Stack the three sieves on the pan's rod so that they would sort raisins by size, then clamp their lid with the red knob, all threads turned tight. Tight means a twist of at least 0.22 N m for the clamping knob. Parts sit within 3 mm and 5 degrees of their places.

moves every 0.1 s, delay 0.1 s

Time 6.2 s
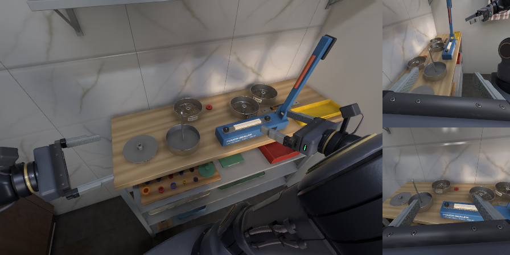C547 R566590341447528580583501555110e540533259 L450593310580526554549524416110e422537214 E472547

hold
B500497497
B501491490
R501500500 B502482480
L502500501 B503472469
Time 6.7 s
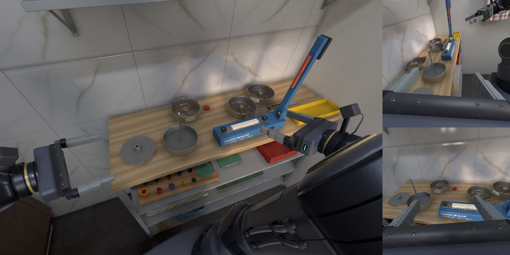C546 R566590341447528580584501555110e540533260 L450593310580526554549524416110e423537214 E472547

B504463459
B504456451
B504448442
B504442436
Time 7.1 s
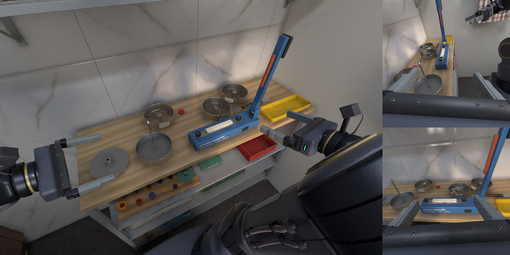C547 R566590341447528580584501555110e540533259 L450593310580526554549524416110e423537214 E472547

B504437431
B504433426
B504431424
B504430422
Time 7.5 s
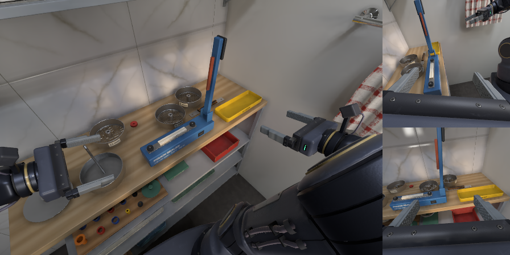C547 R566590341447528580583501555110e540533259 L450593310580526554549524416110e423537214 E472547

B504429421
B504431424
B504435428
B504439432
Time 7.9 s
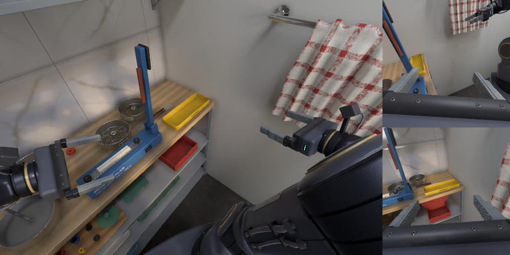C547 R566591340447528580583501555110e539533258 L450593310580526554549524416110e422537213 E472547

B504442435
B504450445
B504457453
B503464460
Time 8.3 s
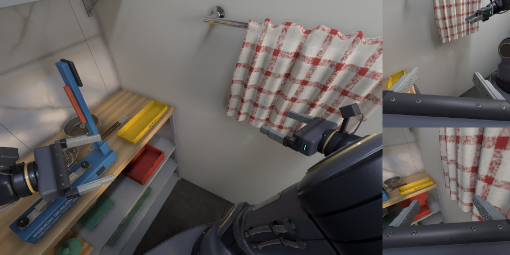C547 R566590341447528580583501555110e540533259 L450593310580526554549524416110e422537214 E472547

B502475471
B502483481
hold
hold
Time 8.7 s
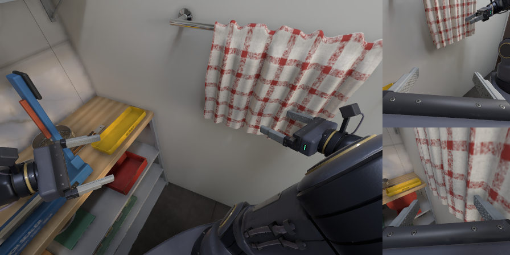C547 R565590340447528580583501555110e539533258 L449593310580526554549524416110e422537213 E472547

hold
hold
hold
hold
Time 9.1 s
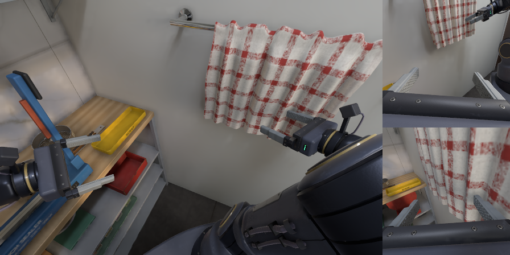C547 R566590341447528580583501555110e540533259 L450593310580526554549524416110e422537214 E472547

hold
E501500
E513499
E536497
E568494
E600492
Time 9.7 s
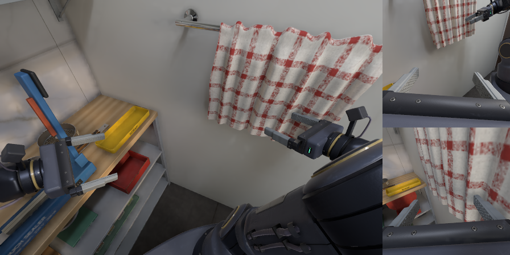C546 R574590335453528584588501548110e542533256 L456593314584526548542524413110e422537220 E476546

E628489
E647488
E657487
E657487
